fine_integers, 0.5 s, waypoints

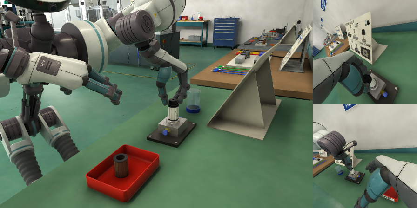R 505 -43 202, -31 65 -70, 90 43 0, 119, tips 22 -14 152, 30 130 154, 6 130 154. L 563 215 125, 0 -3 -100, -23 -97 2, 29, tips 21 -33 153, 34 -82 155, 9 -82 154. Camera 1020 -345 393, -64 68 -37, 73 68 -2
50453,-4270,20162,-12792,-20400,-5452,11900,2175,-1355,15194,2980,12972,15355,569,13011,15445,56345,21542,12483,30942,-3669,116,2856,2136,-3303,15284,3376,-8188,15473,882,-8209,15413

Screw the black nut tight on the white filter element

50448,-4265,20205,-12791,-20393,-5471,11900,2186,-1301,15194,2972,12967,15357,577,12953,15440,56312,21538,12539,31356,1083,-41,1554,2171,-4238,15200,3337,-7640,15434,880,-7676,15368
